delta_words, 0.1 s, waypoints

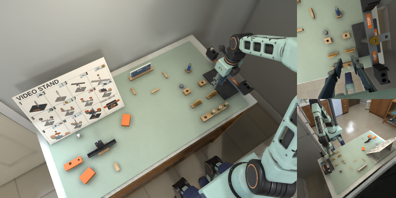R 343 817 524, -1 100 0, 86 1 52, 35. Base. Camera 987, 0 88 47, 100 0 0

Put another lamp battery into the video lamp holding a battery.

R down 27 near 52 tipnear 1 tipleft 1 close 1 B500500500
